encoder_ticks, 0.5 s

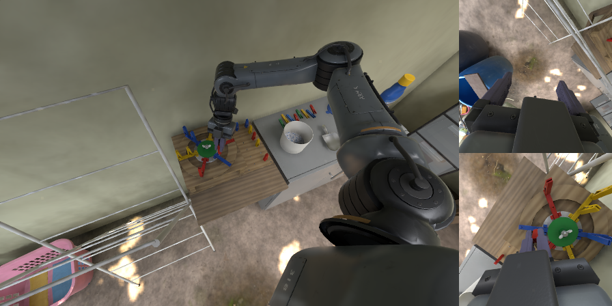R joints 84 64 -98 98 -71 15 19, 443 -330 203, -9 33 -94, 97 26 0, 11. L joints 167 46 -126 128 -82 53 159, 320 250 554, 0 0 -100, 0 -100 0, 94. Torso joints 528. Base. Head -55 62. Camera 197 -53 835, 27 -39 -88, -82 -58 0
3005,2782,934,3165,1242,2217,2267,11,3950,2568,613,3506,1111,2655,3855,94,528,0,0,2048,1425,2750

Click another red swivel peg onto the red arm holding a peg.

3010,2580,904,3018,1241,2242,2179,0,3950,2569,614,3507,1112,2656,3857,94,528,0,0,2048,1425,2750
